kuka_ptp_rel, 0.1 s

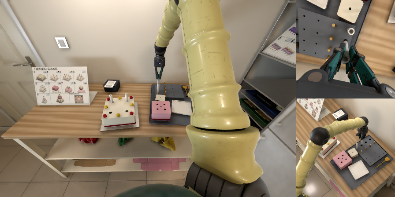R joints 143 20 -25 84 1 -54 9, 737 -632 185, 0 0 -100, 66 75 0, 12. Torso joints 555. Base. Head -37 38. Camera 119 -54 616, 62 -48 -62, -61 -80 0

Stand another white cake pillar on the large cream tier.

PTP_REL {A1 0.98, A2 -0.49, A3 -0.24, A4 -0.06, A5 -0.04, A6 -1.07, A7 0.13}
GRIP(0.5)
